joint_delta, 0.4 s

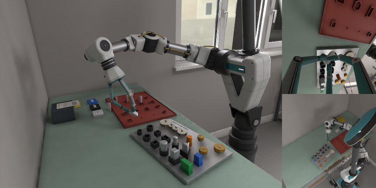R joints 122 21 -116 58 -43 95 43, 626 -41 951, -33 23 -92, -92 16 36, 9, tips 0 -13 199, 4 3 197, -12 8 199. Torso joints 208. Base. Camera 806 703 1301, -28 -90 -34, -95 31 -5

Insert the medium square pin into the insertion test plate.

R444563618655484324297491t500510497i496498498m511488495 B500500500
